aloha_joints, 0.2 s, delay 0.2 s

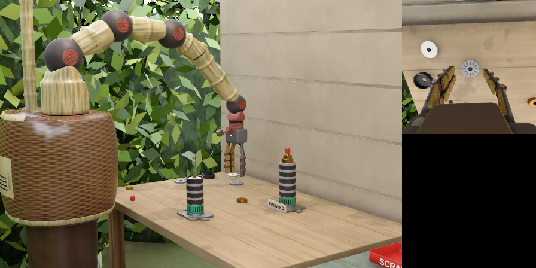R joints -1 62 24 52 0 41 2, 766 17 57, 0 0 -100, -1 -100 0, 74. Torso joints 450. Base. Camera -653 -1913 581, 54 83 -15, 84 -54 -1
[-0.022, 1.079, 0.425, 0.909, 0.003, 0.723, 0.031, 0.56, 0.450, 0.000, 0.000, 0.000]

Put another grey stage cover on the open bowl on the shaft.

[-0.017, 1.115, 0.424, 0.888, 0.001, 0.709, 0.045, 0.56, 0.450, 0.000, 0.000, 0.000]
